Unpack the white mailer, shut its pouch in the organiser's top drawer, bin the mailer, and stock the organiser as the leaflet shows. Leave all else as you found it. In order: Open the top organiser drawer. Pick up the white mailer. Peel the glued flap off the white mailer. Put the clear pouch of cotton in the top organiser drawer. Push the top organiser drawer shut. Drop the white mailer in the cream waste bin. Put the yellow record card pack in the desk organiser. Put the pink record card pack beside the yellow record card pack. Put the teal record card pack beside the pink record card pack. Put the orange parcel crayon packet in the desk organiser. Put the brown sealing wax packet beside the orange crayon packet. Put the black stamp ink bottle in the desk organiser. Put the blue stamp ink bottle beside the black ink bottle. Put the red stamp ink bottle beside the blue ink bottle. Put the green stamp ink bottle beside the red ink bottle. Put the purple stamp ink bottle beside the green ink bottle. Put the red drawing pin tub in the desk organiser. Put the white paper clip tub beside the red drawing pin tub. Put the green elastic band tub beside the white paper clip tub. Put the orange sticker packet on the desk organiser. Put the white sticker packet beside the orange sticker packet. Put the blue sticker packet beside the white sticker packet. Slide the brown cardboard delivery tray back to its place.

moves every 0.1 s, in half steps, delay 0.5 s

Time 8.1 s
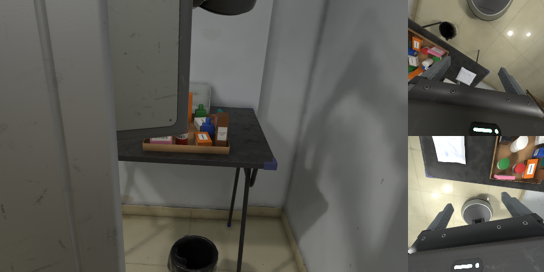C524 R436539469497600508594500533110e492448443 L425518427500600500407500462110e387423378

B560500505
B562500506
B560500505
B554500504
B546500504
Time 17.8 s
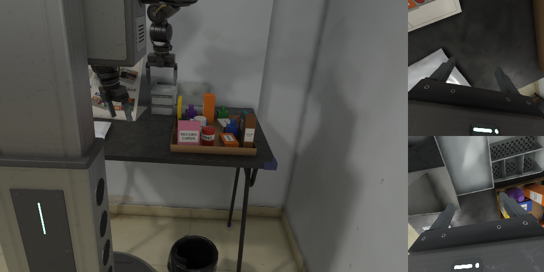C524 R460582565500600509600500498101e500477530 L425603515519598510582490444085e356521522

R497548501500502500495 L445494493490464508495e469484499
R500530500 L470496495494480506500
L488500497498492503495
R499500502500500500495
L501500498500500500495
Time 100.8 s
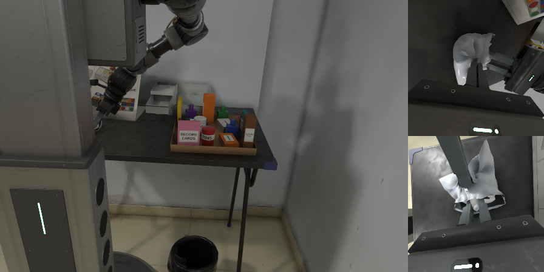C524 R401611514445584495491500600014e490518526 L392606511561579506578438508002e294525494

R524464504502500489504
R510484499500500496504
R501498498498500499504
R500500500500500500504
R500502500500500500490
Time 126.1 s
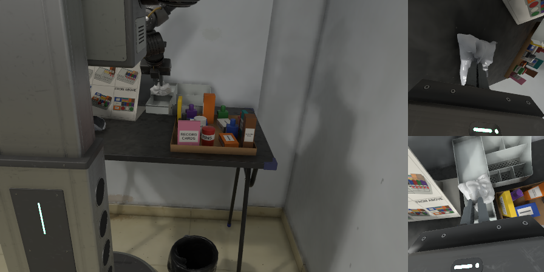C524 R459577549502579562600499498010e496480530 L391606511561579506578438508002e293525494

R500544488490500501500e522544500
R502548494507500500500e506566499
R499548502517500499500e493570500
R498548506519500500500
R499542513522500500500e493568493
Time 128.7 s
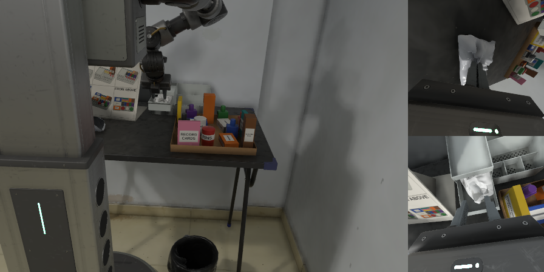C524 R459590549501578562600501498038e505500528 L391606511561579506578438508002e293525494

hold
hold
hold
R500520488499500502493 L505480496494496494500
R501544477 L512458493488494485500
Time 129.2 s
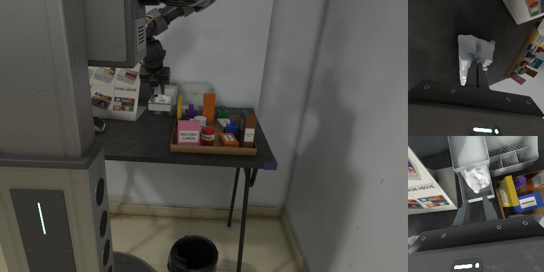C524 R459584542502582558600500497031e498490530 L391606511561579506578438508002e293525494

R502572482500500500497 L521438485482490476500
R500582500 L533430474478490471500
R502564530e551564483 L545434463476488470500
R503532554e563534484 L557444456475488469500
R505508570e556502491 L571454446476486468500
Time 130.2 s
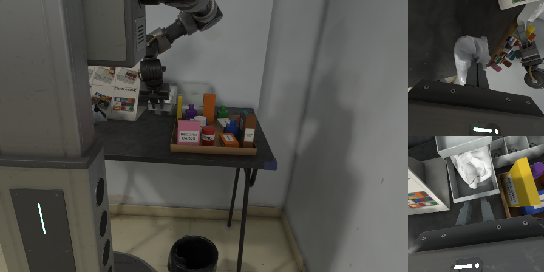C524 R459600545502582557600499497022e503506528 L400590504578563500561425528002e289524490

R502498534 L590494427482490476500e559586467
R501498524 L590498427482490476500e565586459
R500500514 L590500427484490477500e570588447
L589502429484490477500e574584441
L587504428484490480500e576578435
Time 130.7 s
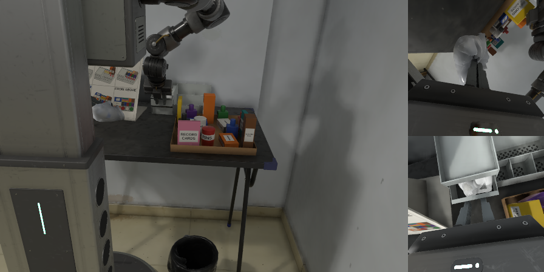C524 R459601561502582557600499497022e508503527 L421584488591542499537420548002e297540485

L587506428484490480500
L587506428484492480500
L587508428484492480500
L586506429486492481500
L583508430486492481500
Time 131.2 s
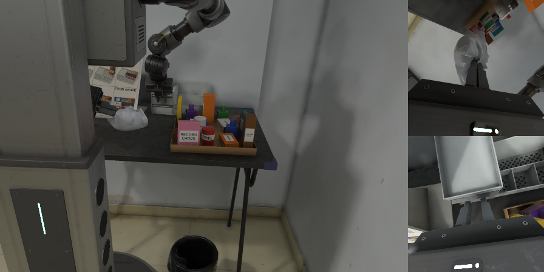C524 R459600567502582557600500497022e508502527 L444583471597523502517423562002e313561475

L571508441488492485500
L553506455490494489500
L530502476
hold
hold
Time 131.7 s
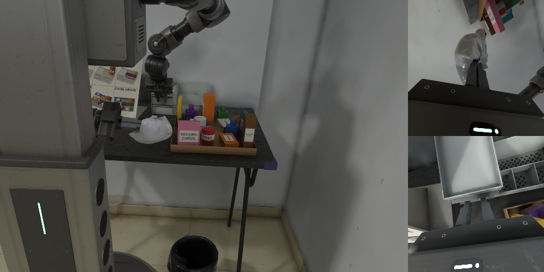C524 R459600567502582557600500497022e508502527 L465585453600507507500431572002e333576456

hold
hold
hold
hold
R501500503
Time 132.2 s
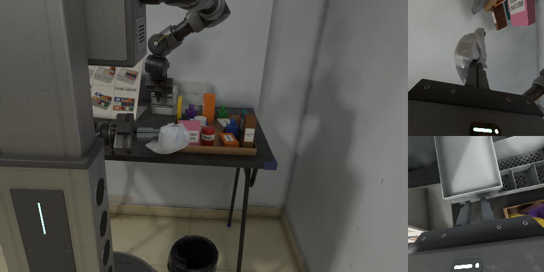C524 R460600567502582557600500497022e508502527 L477586444599499511491436576002e345580445

R500500504
R500500504
R500500504
hold
hold
R499484483 L500500500
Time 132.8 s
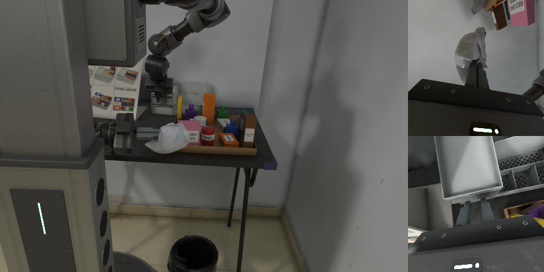C524 R459600567502582557600500497022e508502527 L477586444599499510492436576002e345580445

R499464464
R498430456
R498404466500500500500e502432508
R500386478e498412506
R500382488e496402502
R500380496
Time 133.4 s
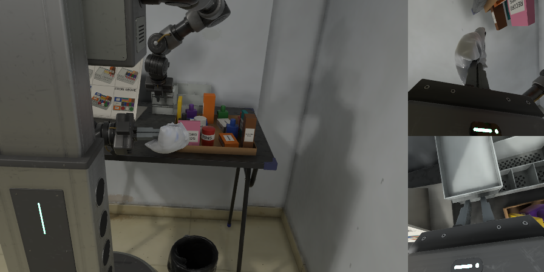C524 R459599566502582557600500497022e508502527 L477586444599499510492436577002e345580445

R499382497
R501378498e498388484
R501380498e494376477
R500380500e501384469
R498380499e503386462
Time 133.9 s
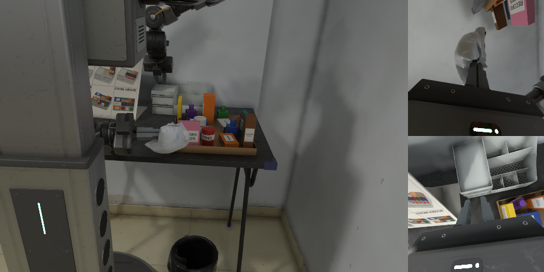C524 R459574559501582558600501497022e509486528 L476586444599499510492436576002e345581445

R501380498e504386453
R501380498e508394448
R499382497e515416448
R498382499e516428449
R500382500e510420440
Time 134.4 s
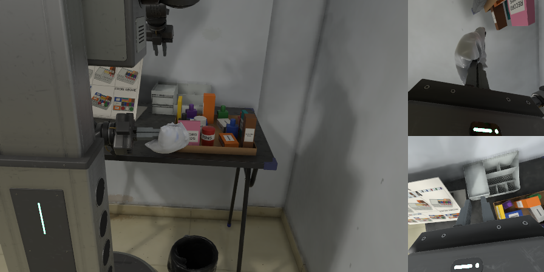C524 R459545559501582558600500497022e509459524 L476586444599499510492436576002e345581445

R500384500e505416434
R500382500e505426434
R498380499e505440441
R500382500e501448443
R502384501e492440435
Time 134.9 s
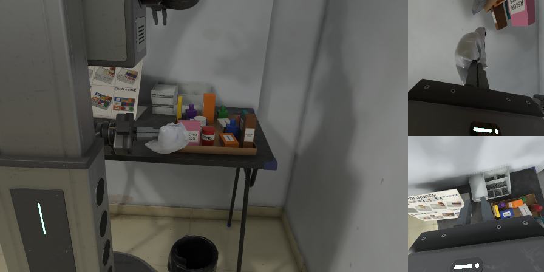C524 R459516558501582557600500497022e512436512 L477586444599499510492436576002e345581445

R500394500e486446436
R499408497
R499444497
hold
hold
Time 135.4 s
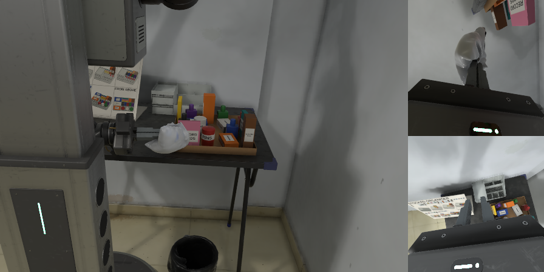C524 R459487558501582557600500497022e513419497 L477586444599499510492436576002e345581445

R501502503
hold
hold
R498502499 L498502499
R500510500e500510500 L500510500e501508506
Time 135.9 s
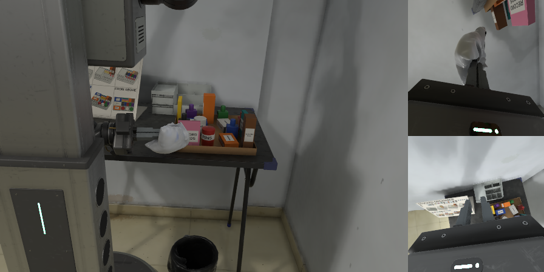C524 R459472558501582557600500497022e511411487 L476586444599499510492436576002e345581445

R500522500e500522500 L500522500e501520506
R500534500e501534498 L502532501e502536504
R500544500e500542500 L500542500e500544500
R500552500e502548501 L500552500e500546500
R500556500e502550504 L500556500e501546498
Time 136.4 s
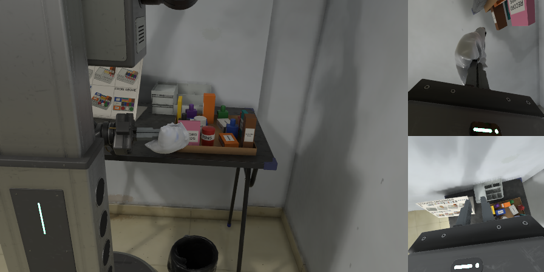C524 R459472558502582557600500497022e511411487 L476586444599499510492436576002e345581445

R500554500e502548504 L500554500e501546498
R500546500e500546500 L500548500e500546500
R500542500e501546498 L500544500e500546500
R500542500e500546500 L500544500e500546500
R500548500e502546501 L500546500e500546500
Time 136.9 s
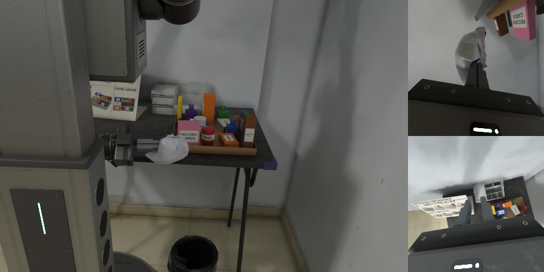C524 R459482558501582557600500497022e511419487 L476596444599499510492436576002e345589446

R500546500e500546500 L500546500e500546500
R500546500e500546500 L500544500e500546500
R500544500e500546500 L500546500e500546500
R498546499e500546500 L500548500e500546500
R500546500e500546500 L500548500e500546500
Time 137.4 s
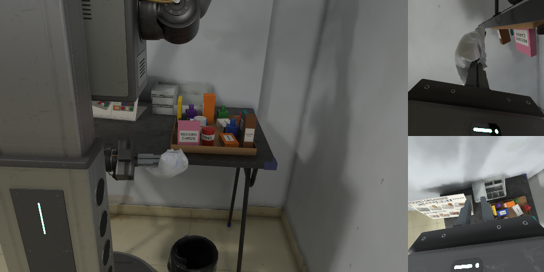C524 R459494558502582557600500497022e511431487 L477608444599499510492436576002e345600446

R500546500e500546500 L500544500e500546500
R500544500e501544498 L500542500e500546500
R500544500e501544498 L500542500e500546500
R500544500e501546498 L500546500e500546500
R500544500e500546500 L500546500e500546500
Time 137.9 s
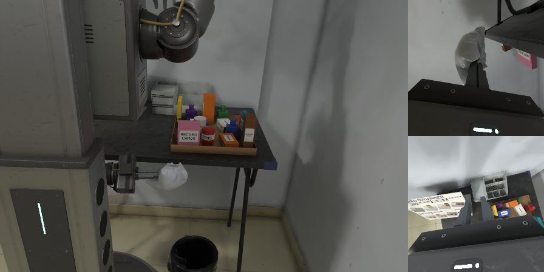C524 R459506558501582557600500497022e511442488 L477620444599499510492436576002e345611446

R500544500e500546500 L500544500e500546500
R498538499e499544497 L500536500e499546502
R498526499e499534494 L500526500e499540502
R498514499e499520494 L498516499e499524502
R500504500 Le498508499
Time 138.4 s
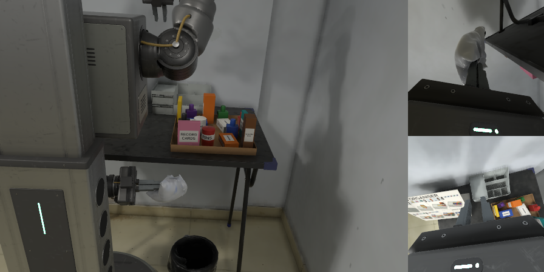C524 R459517558501582557600500497022e511453487 L477631444599499510492436576002e345623446

hold
hold
hold
hold
R500502500
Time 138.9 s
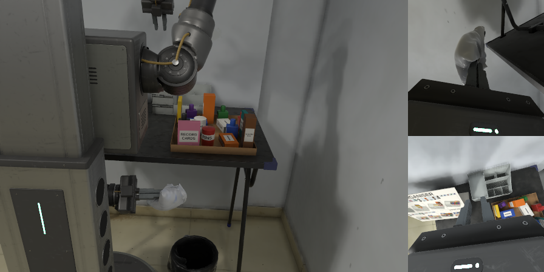C524 R459524558501582557600500497022e511462487 L477637444599499510491436576002e345632446

R500506500 L500506500
R500516500e502516501 L500516500e500516500
R500530500e501530498 L502528501e500532500
R500542500e501544498 L500540500e500544500
R500548500e502546501 L500548500e500546500
R500558500e504550505 L500560500e501546498
R500554500e502548504 L500556500e501546498
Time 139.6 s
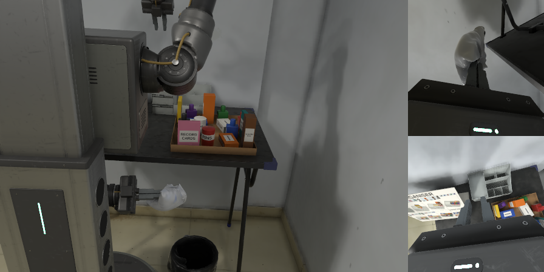C524 R459524558502582557600500497022e511463487 L476638444599499510492436576002e345632446

R500548500e502546501 L500548500e500544500
R500544500e500546500 L500544500e500546500
R498546499e500546500 L499546502e500546500
R500544500e501546498 L500544500e500546500
R500546500e501546498 L500546500e500546500
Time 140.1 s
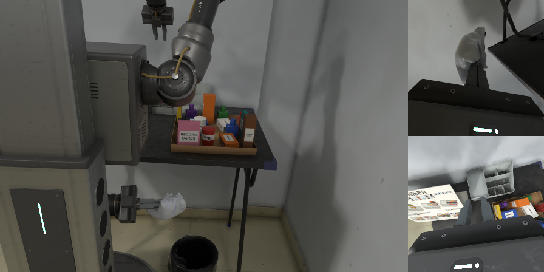C524 R459535558501582557600500497022e511472487 L477648444599499510491436576002e345642446

R500546500e501546498 L500546500e500546500
R500546500e501546498 L500546500e500546500
R500544500e500546500 L500544500e500546500
R500544500e500546500 L500546500e500546500
R500546500e500546500 L500546500e500546500
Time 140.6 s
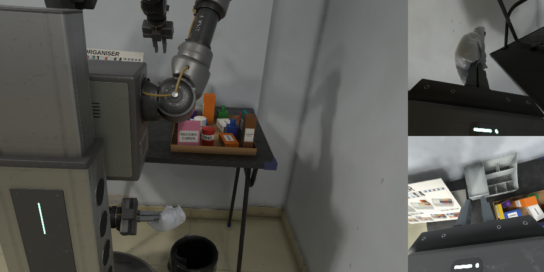C524 R459546558501582557600500497022e511484488 L476660444599499510492436576002e345653446

R500544500e501546498 L500544500e500546500
R500546500e501546498 L500544500e500546500
R501544498e501546498 L500544500e500546500
R500546500e500546500 L500548500e500546500
R500546500e500546500 L500548500e500546500
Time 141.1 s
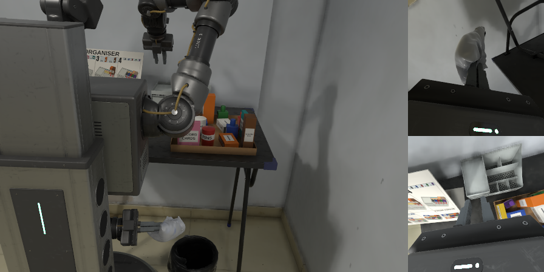C524 R459557558501582557600500497022e511495488 L477671444599499510492436576002e345664446

R498542499e500546500 L500542500e500546500
R500532500e499542494 L500532500e499546502
R500518500e499528494 L500518500e499530502
R500508500e499512497 L500508500
hold
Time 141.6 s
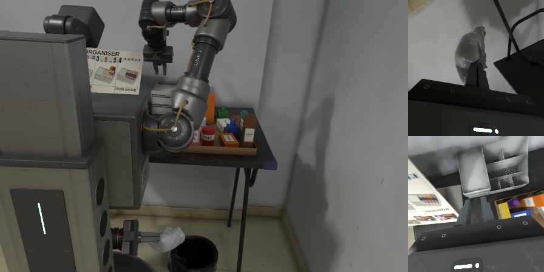C524 R460569558501582557600500497022e511506487 L477682444599499510492436576002e345676446

hold
hold
hold
L508504505511500502500
L519506515521502504500
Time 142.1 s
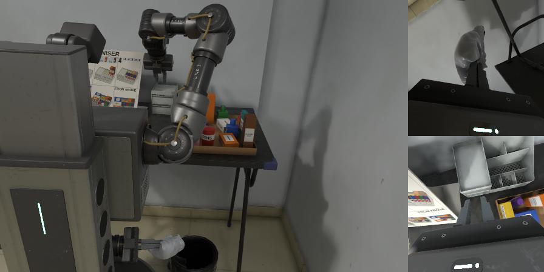C524 R459575558501582557600500497022e511514487 L477689444599499510492436576002e345684446

L529508521532502506500
L533510526538504508500
L535510527542504508500
L535512530542504508500
L533510526542502508500
L529510528542502508500
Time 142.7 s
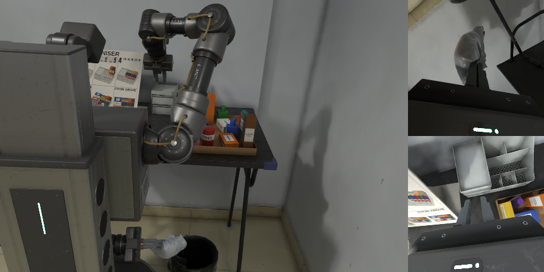C524 R459575558501582557600500497022e511514487 L479690446600500510493429570002e347684448

L528512527542502508500
L527510529541504507500
L525512528541504510500
L524510530541504510500e528484542
L522512529542502508500e527482539
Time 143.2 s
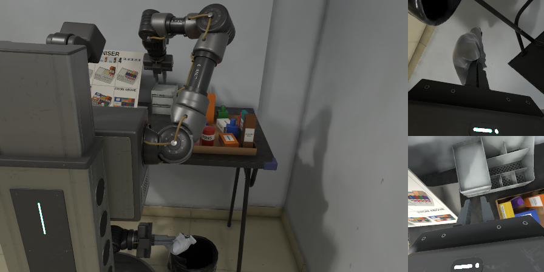C524 R459575558502582557600500497022e511514487 L487692452600504508500409542002e355683456

L519510529541502507500
L518510528541504507500
L516508527538504508500
L510506518527502506500
hold
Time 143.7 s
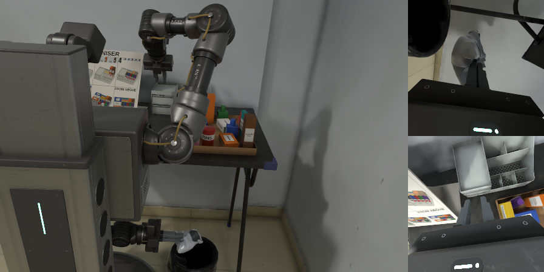C524 R459576558502582557600500497022e511514487 L494695460599509507508401507002e363680465

hold
hold
hold
hold
hold
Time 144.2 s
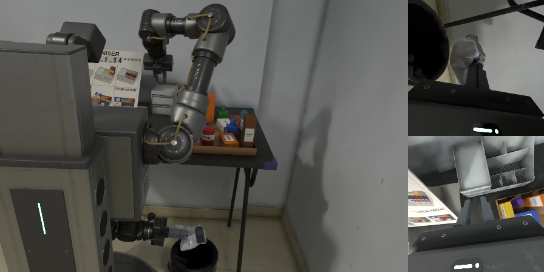C524 R460576558501582557600500497022e511514487 L497697465599512508513403478002e368676473

hold
L500508514507500500500
L499514528513502499500
L499518535517502499500
L498516532516502498500
L499510521510502499500
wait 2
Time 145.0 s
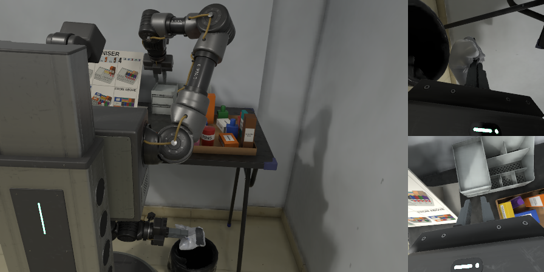C524 R459576558501582557600500497022e511514487 L497698466599512508514404477002e368676473

hold
hold
hold
L515504503
L528506504500500500540
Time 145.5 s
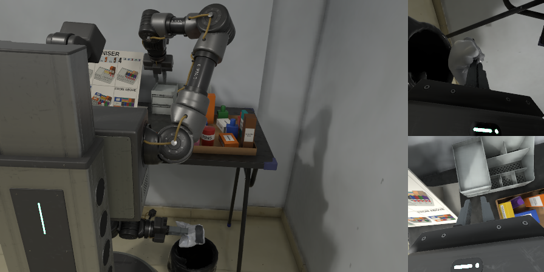C524 R459576558501582557600500497022e511514487 L497700472599510507512406467002e369674476

L527504503500500500540
L511500502500500500540
L500500500502500501540
L500500500500500500540
L500500500500500500540
L500500500500500500538
hold
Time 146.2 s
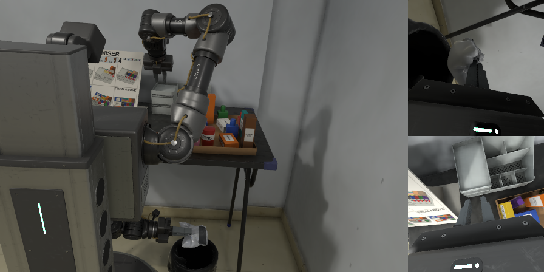C524 R460576558501582557600500497022e511514487 L501701473599510507512406467002e373674475

hold
hold
hold
hold
hold
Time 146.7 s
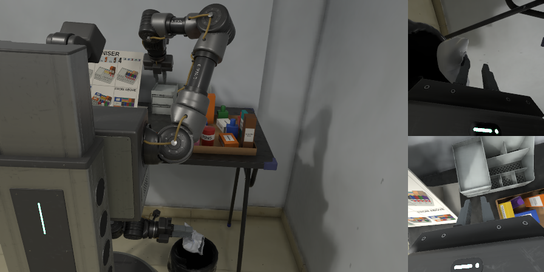C524 R460576558501582557600500497022e511514487 L501701473599511507512406467036e373674475

hold
hold
hold
hold
hold
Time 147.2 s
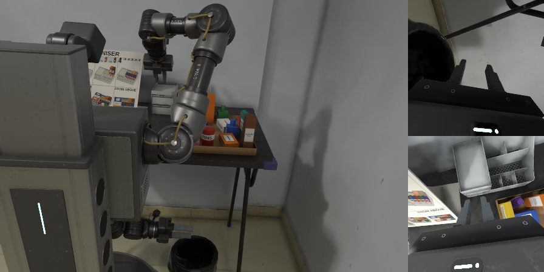C524 R459576558501582557600500497022e511514487 L501701473599511507512406467045e373674475

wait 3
L497498498
L476492489
L450486477
L421482463
L406476454501498498513
L397478445501494498500e403514478
L395482444501490498527
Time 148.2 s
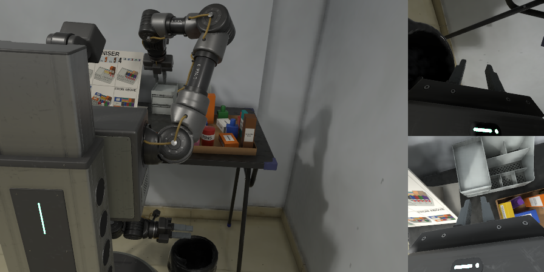C524 R460576558501582557600500497022e511514487 L501701473599511507512406467045e372674475

L397486443499486497500
L397488443499484497522
L398490441499482497500
L399490442501482498515e417504418
L399490442501482498500e419498419
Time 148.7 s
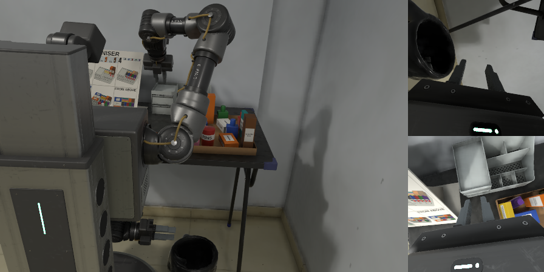C524 R459576558501582557600500497022e511514487 L482697464599510509513407467051e354676474

L400490445501484498510
L413492451499486497500
L428494461499488497500
L460496477500492500500
L483498489
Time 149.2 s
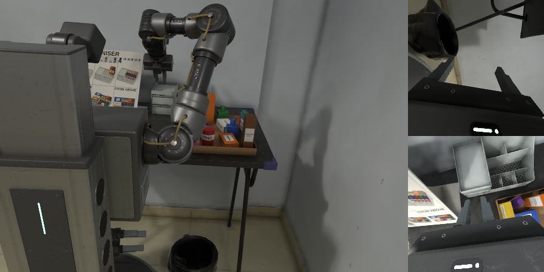C524 R459576558501582557600500497022e511514487 L457694450597510522516406469101e332679456

hold
hold
hold
R498498499
R500494500e500494500 L502494501e502496504
